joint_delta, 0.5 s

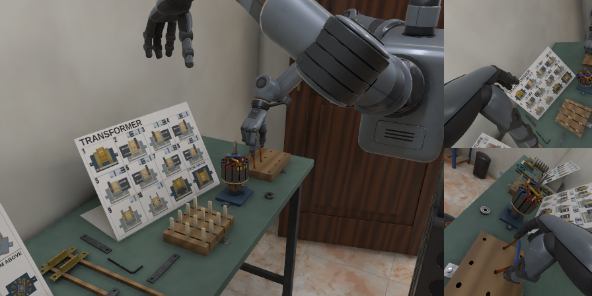R joints 76 71 -115 89 -24 37 83, 506 -203 96, -6 0 -100, 15 99 -1, 39, tips 16 9 124, 27 85 126, 6 44 70, -13 40 62. L joints 74 107 -42 119 116 -71 9, 499 289 516, 0 0 -100, -87 50 0, 96, tips 17 13 122, 29 -106 123, 6 -107 125, -18 -107 121. Torso joints 728. Base. Camera 16 1016 704, 41 -81 -42, -89 -46 0

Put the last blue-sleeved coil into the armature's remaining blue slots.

R548535495531481525539485t500504500i500495500m500501496r500501497 L500502500501501501499500 B500500500
